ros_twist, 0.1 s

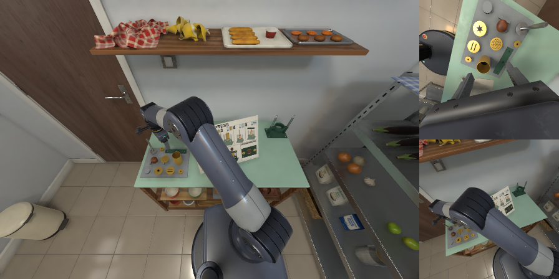R 487 412 221, -1 0 -100, 75 66 0, 75. Base. Head 0 52. Camera 17 155 848, 62 0 -79, 0 -100 0

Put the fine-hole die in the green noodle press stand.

twist: {linear: {x: 0.030, y: 0.128, z: -0.179}, angular: {x: 0.01, y: -0.04, z: -0.09}}
gripper: {position: 0.075}
cmd_vel: {linear: {x: 0.000, y: 0.000}, angular: {z: 0.00}}
head: {pan: 0.00, tilt: 0.00}
